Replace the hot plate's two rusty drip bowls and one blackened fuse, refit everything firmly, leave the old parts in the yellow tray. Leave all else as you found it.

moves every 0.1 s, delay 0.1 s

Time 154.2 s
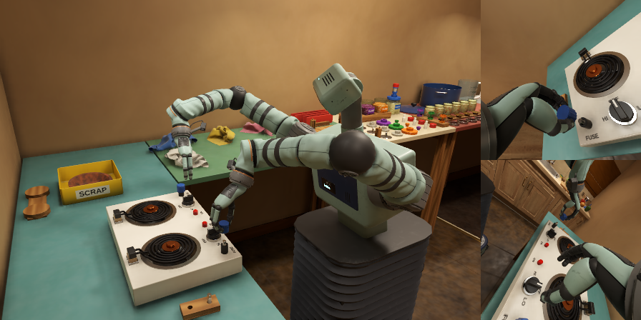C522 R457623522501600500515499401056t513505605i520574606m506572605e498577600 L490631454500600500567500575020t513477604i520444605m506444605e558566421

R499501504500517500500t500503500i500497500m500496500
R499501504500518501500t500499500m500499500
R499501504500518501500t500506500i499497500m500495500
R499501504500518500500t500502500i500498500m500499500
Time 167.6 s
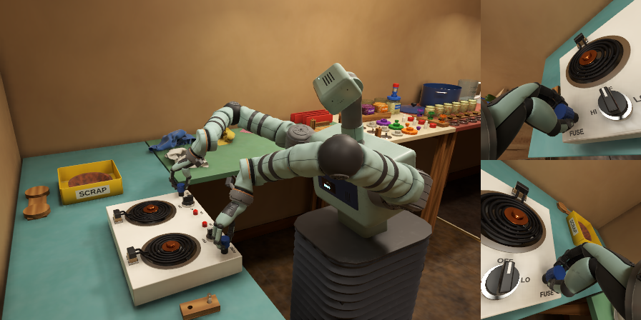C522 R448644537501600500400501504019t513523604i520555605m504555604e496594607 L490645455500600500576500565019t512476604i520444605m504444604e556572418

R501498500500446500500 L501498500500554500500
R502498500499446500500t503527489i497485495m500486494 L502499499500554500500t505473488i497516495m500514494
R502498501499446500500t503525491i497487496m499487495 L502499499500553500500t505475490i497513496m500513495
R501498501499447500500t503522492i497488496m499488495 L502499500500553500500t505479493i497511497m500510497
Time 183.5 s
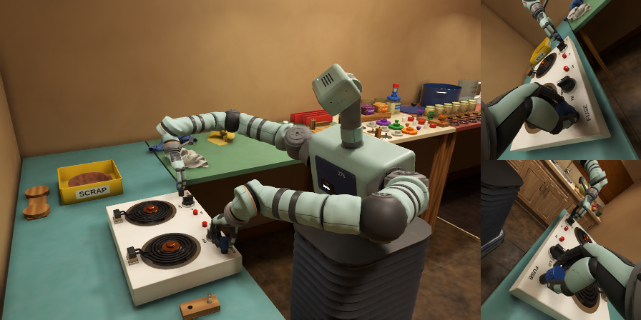C522 R448641537500600500532500405020t513522604i520555605m505555605e494602606 L490645453499600500578501437017t522475604i521443606m504448605e568590398

Ri498492498
hold
Lt496474488
Lt514482493i496520493m499512494
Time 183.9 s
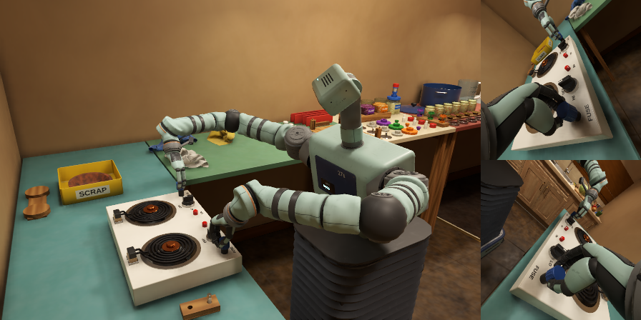C522 R447642537501600500532499405020t513522604i520555605m505556604e494602606 L488645454498600500578502437000t501456595i521447605m506452603e568590398

Lt513490497i496519493
Lm499511495
Lt513489496i495520493m499512495
R504496500500501501500t501517495i499490497m500492497 L508498501500499499500t512490496i495519493m498511495
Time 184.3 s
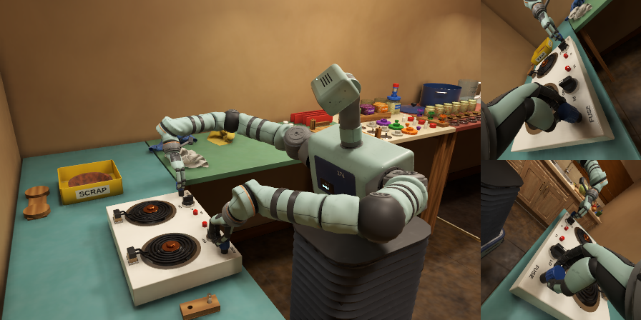C522 R447642537501600500532500405020t513522604i520555605m505556604e494602606 L488645453498600500578502437000t503454596i521447606m507452604e568590398

R504493500500503501500 L509499503500492499500t510503502i498509496m498503498
R504489500500505500500 L510499504499484499500t506523507i501495499m499489501
R504485500500509500500 L509500504499480499500t505533507i500487499m500481502
R503482500500511500500 L507499503500482499500t507535507i500486500m500482502
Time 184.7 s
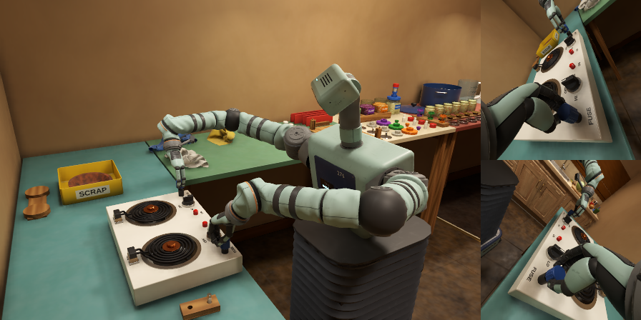C522 R448639537500600500526500403020t513523604i520555605m505556604e495601607 L489645454499600500587501450005t500463599i520444605m505447604e569587399

R502481501500512500500 L504498502500490500500t515526503m500490501
R500484500500511500500 L500498500t509509501i500496500m500497499
R499488499500508500500 L500495499500499500500t504500501i499500500
R500492499500505500500 L501488499t500496501i500501500
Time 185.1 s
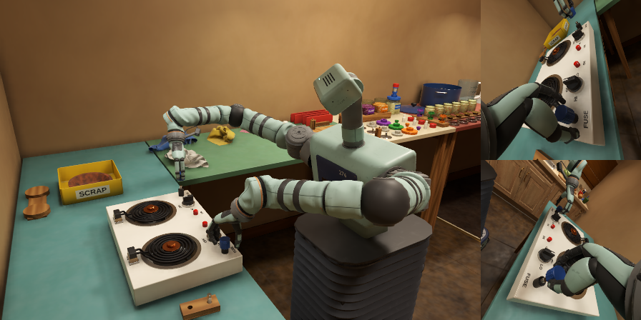C522 R448632537500600500508500400020t513523604i520555605m505556604e497597609 L491644455499600500593501462046t513492604i520433605m505434605e569583400

R502495499 L502479500t499496500
L502475500
L502479500
L501486500
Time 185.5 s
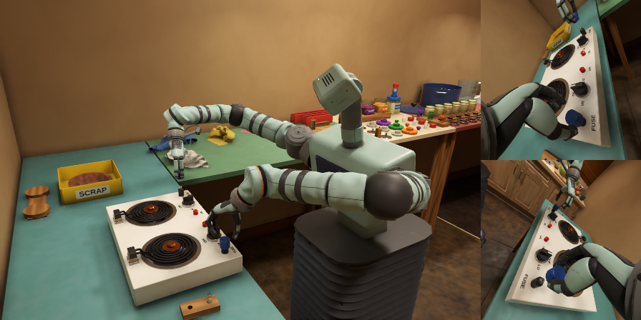C522 R448631537500600500506500400020t513523604i520555605m505556604e497597609 L491635455499600500593501462042t513488604i520433605m505433605e570579401

L501493499
hold
hold
hold
hold
